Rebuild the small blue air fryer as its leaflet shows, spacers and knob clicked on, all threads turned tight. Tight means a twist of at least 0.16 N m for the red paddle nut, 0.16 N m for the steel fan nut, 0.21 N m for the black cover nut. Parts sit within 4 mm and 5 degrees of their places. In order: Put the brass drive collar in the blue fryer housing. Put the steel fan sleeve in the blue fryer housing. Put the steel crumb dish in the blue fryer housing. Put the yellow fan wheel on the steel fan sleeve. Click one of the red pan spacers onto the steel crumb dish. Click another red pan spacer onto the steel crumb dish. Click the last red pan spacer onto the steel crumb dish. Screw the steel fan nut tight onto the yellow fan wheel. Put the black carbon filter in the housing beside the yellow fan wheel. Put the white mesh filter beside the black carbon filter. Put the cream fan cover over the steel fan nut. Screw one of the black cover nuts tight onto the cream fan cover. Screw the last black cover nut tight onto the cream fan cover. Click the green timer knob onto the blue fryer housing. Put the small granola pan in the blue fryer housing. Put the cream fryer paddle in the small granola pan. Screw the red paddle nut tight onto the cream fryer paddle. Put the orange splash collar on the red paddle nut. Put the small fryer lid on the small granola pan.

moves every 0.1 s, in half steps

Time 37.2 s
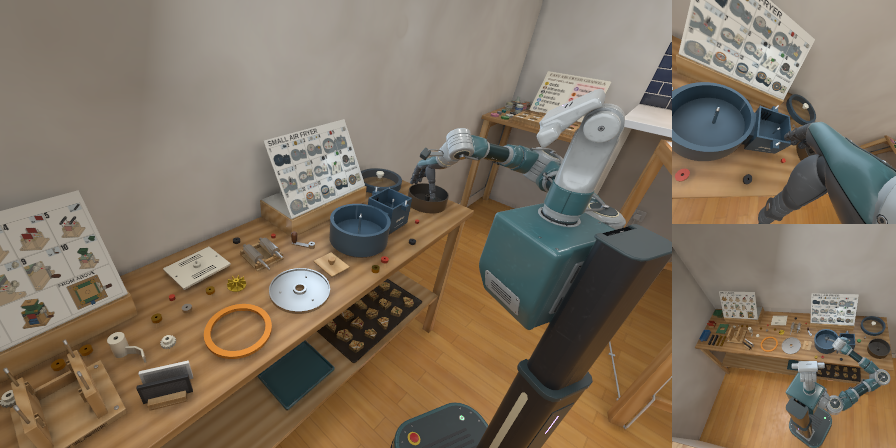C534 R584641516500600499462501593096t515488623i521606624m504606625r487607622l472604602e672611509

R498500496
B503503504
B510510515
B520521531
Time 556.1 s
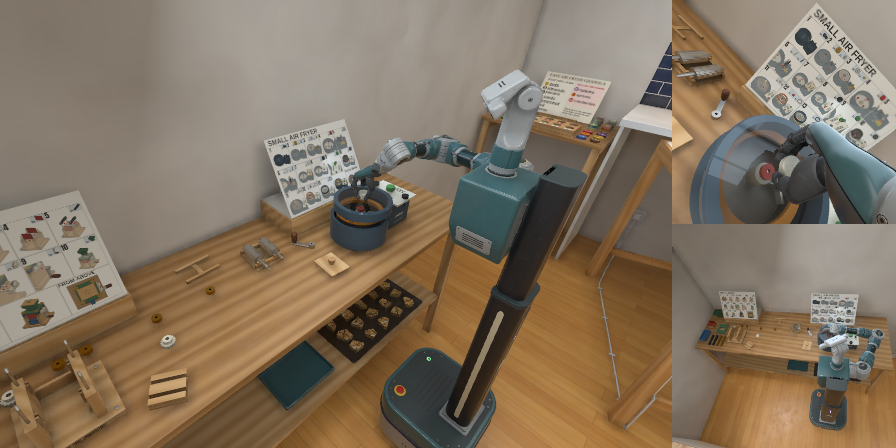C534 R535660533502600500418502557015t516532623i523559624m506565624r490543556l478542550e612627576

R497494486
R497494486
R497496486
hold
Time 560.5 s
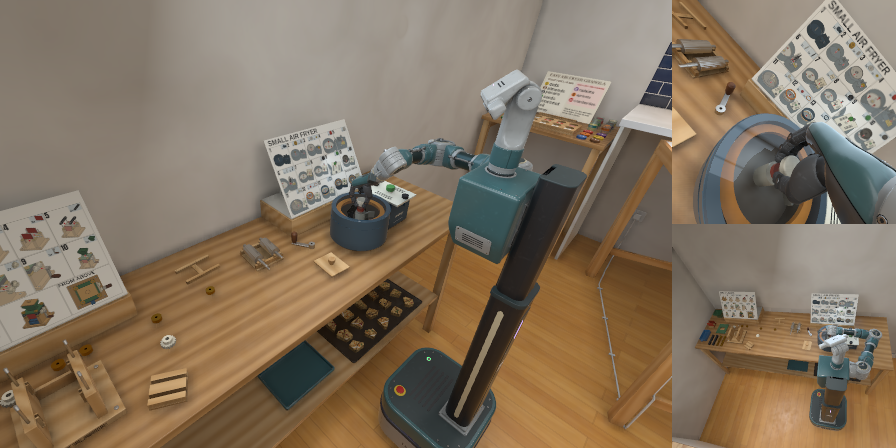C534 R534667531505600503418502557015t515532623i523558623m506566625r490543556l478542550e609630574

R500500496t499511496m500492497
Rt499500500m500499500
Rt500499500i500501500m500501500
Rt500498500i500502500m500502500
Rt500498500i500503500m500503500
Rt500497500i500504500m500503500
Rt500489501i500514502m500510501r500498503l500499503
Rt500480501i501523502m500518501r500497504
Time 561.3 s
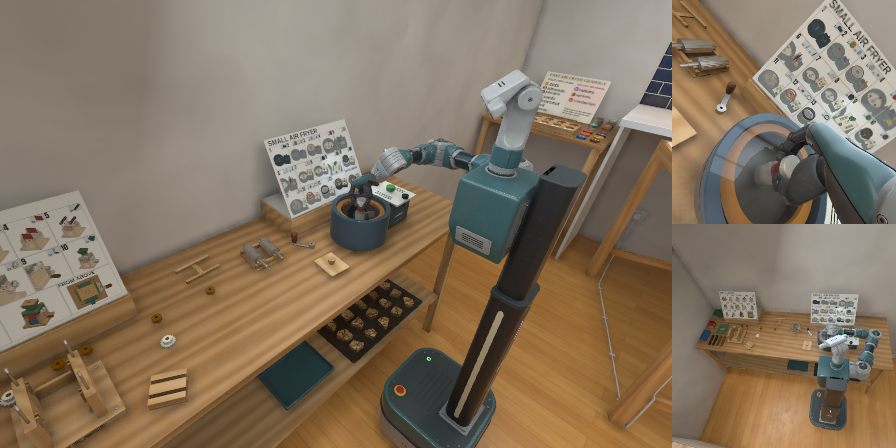C534 R534667530505600503418503557022t515529623i523562623m506568624r490543556l478541551e609630574

Rt500478501i500525502m500519501r500498507l501498506
Rt500490501i500522500l501499503
Rt500499500i499514499m500499500r500500504
Rt500504500m500494500r500500502l500500502
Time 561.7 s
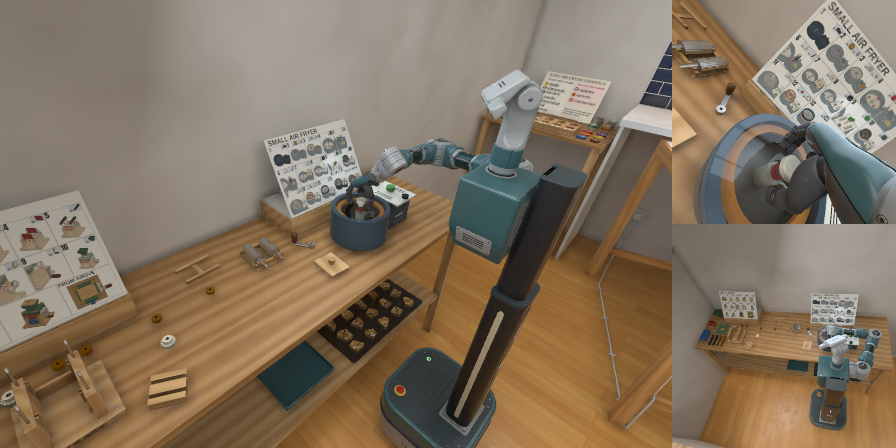C534 R534666530505600503418502557062t515511624i523589625m507586625r490541563l479540556e609630574

R501494497500500500500i500500501m500493500r500500502l500500503
R501480497i501491501m500494500r500500502l500500502
R501462497i501489501m500498500l500500502
R501452497
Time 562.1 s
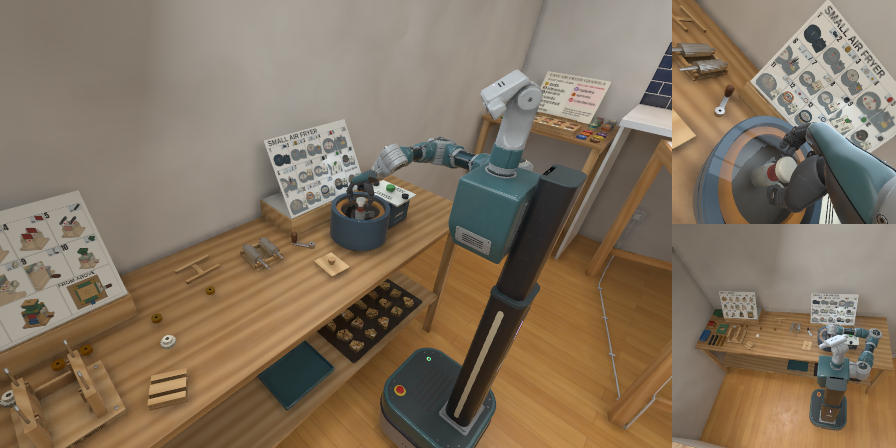C534 R534663531505600503418502557053t515514624i524583625m506579625r490540565l478540558e609628574

R501460497m500501500
R498478496
hold
hold
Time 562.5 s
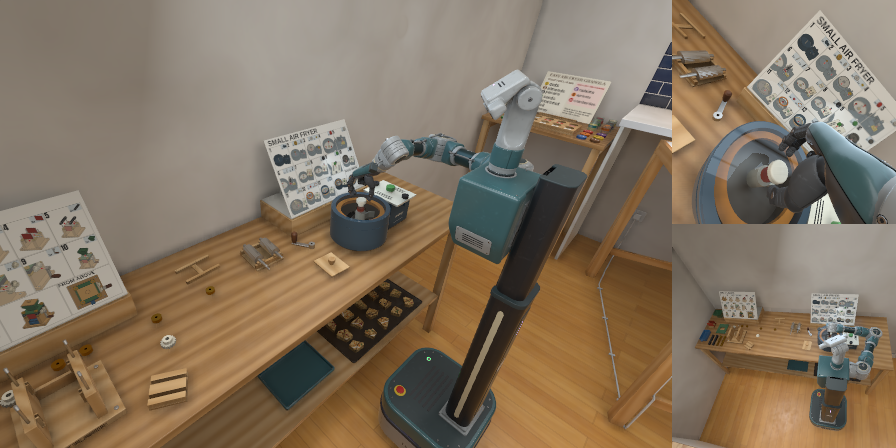C534 R534657530505600503418502557051t515514624i524580625m506580625r490540566l478540559e608625574

hold
R503478492e498482501
R504454483e490464497
R505440455
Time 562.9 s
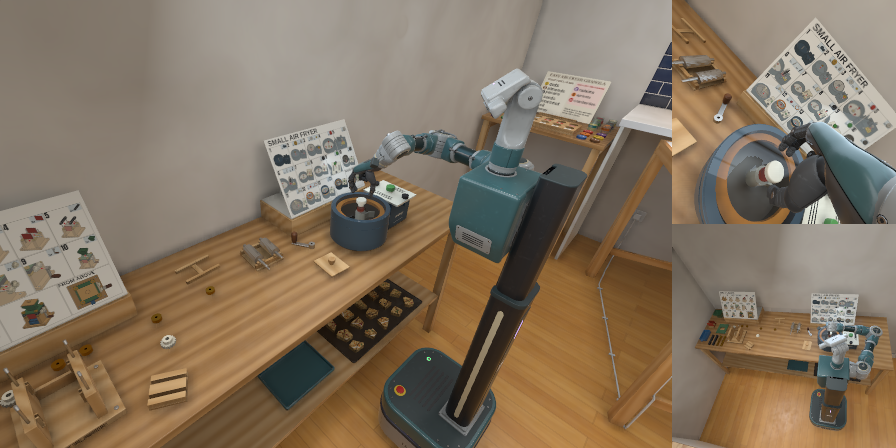C534 R534651529505600503418502557051t515514624i524580625m506580625r490540566l478540559e607622574

R507440426
R509448406e460372466
R511456400e470338458
R515464410e475366450
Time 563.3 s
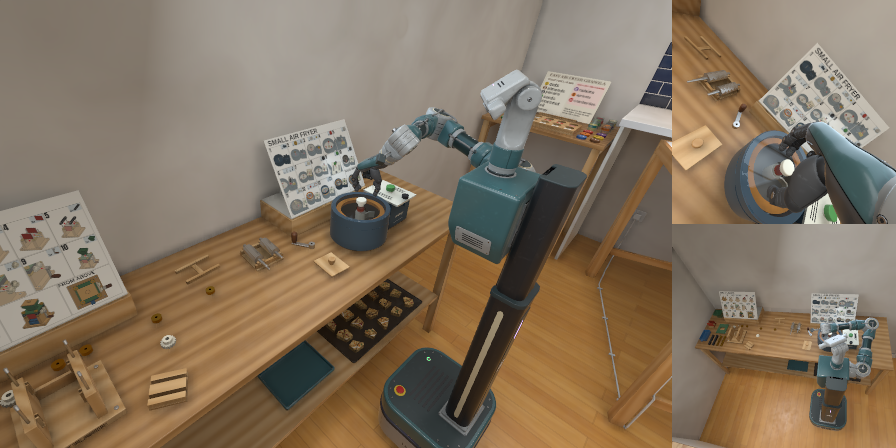C534 R536641510504600504418501557051t515514624i524580625m506580625r490540566l478540559e598600567

R511474420e477408449
R506482441e485430457
R505488459e490458470
R503492480
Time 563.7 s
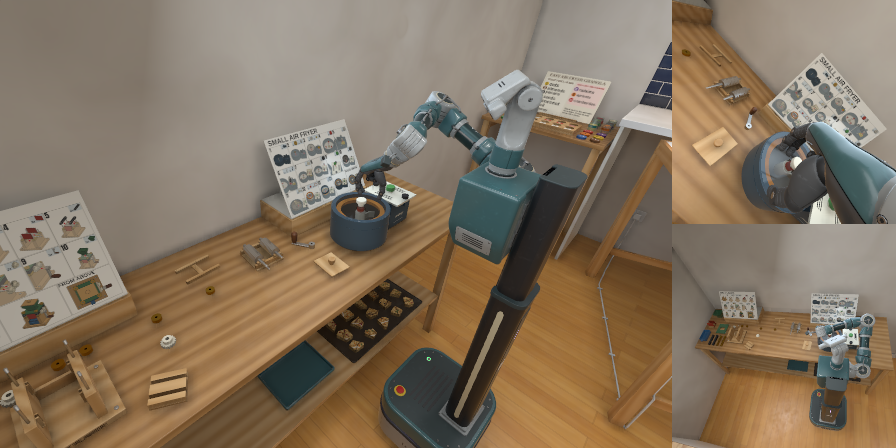C534 R538638499505600504418502557051t515514624i524580625m506580625r490540566l478540559e594584557

R501498493
hold
R501500497
hold
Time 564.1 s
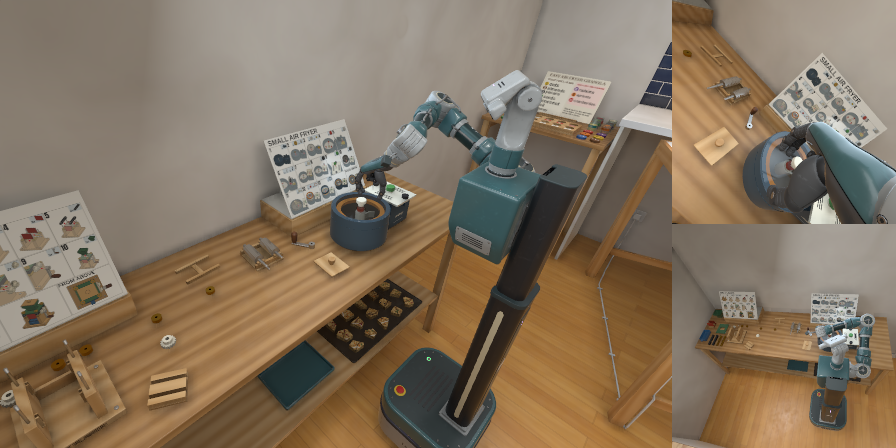C534 R538637499505600503418502557051t515514624i524580625m506580625r490540566l478540559e594584557

hold
hold
hold
hold
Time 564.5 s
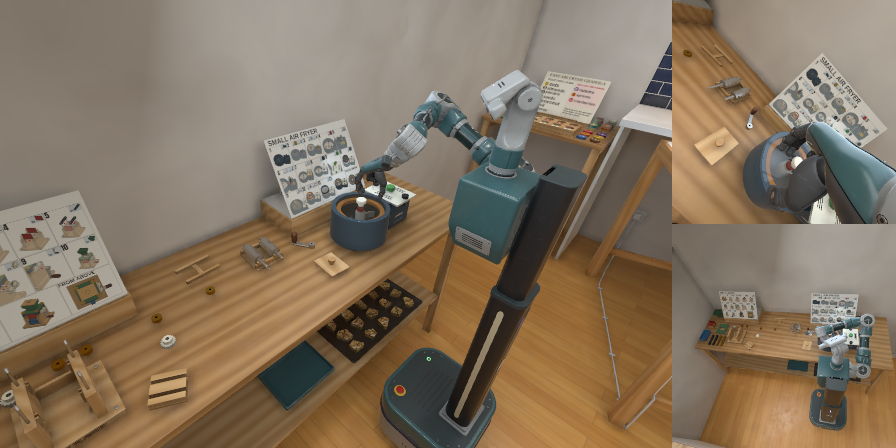C534 R538637499505600503418502557051t515514624i524580625m506580625r490540566l478540559e594584557

hold
hold
hold
hold
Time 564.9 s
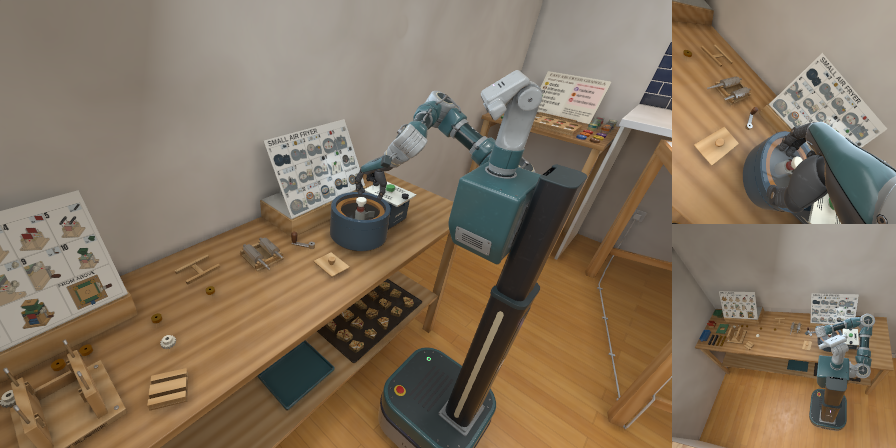C534 R538637499505600503418502557051t515514624i524580625m506580625r490540566l478540559e594584557

done
